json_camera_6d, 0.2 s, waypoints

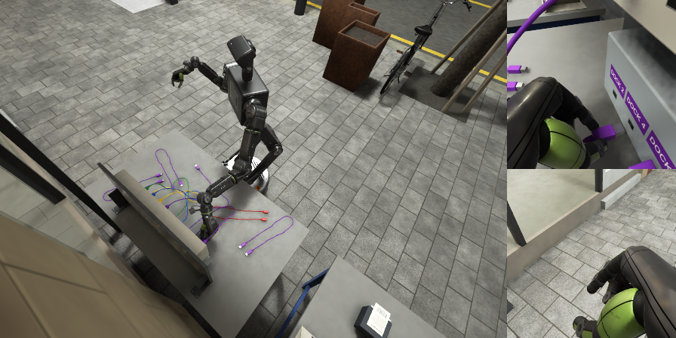R -574 -623 1743, -28 91 32, -93 -34 14, 18, tips 15 24 124, 15 70 125, 6 43 74, -10 40 66, -21 39 59. L -262 372 1244, -42 82 39, -78 -55 31, 3, tips 17 -34 124, 16 -59 125, 7 -45 62, -10 -43 55, -22 -42 51. Base. Camera 1310, 8 -56 -82
{"right": {"position": [-0.574, -0.623, 1.743], "rotation": [-0.239, 0.256, -0.937, -0.930, -0.338, 0.145], "gripper": 0.018, "thumb": [0.015, 0.024, 0.124], "index": [0.015, 0.070, 0.125], "middle": [0.006, 0.043, 0.074], "ring": [-0.010, 0.040, 0.066], "little": [-0.021, 0.039, 0.059]}, "left": {"position": [-0.262, 0.372, 1.244], "rotation": [-0.469, 0.176, -0.866, -0.775, -0.552, 0.308], "gripper": 0.003, "thumb": [0.017, -0.034, 0.124], "index": [0.016, -0.059, 0.125], "middle": [0.007, -0.045, 0.062], "ring": [-0.010, -0.043, 0.055], "little": [-0.022, -0.042, 0.051]}, "base": [0.000, 0.000, 0.000]}

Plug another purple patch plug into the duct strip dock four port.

{"right": {"position": [-0.574, -0.623, 1.743], "rotation": [-0.239, 0.255, -0.937, -0.930, -0.338, 0.145], "gripper": 0.018, "thumb": [0.015, 0.024, 0.124], "index": [0.015, 0.070, 0.125], "middle": [0.006, 0.043, 0.074], "ring": [-0.010, 0.041, 0.066], "little": [-0.021, 0.039, 0.059]}, "left": {"position": [-0.263, 0.373, 1.244], "rotation": [-0.473, 0.169, -0.865, -0.776, -0.545, 0.318], "gripper": 0.000, "thumb": [0.017, -0.045, 0.121], "index": [0.017, -0.047, 0.121], "middle": [0.007, -0.045, 0.062], "ring": [-0.011, -0.043, 0.056], "little": [-0.021, -0.041, 0.052]}, "base": [0.000, 0.000, 0.000]}
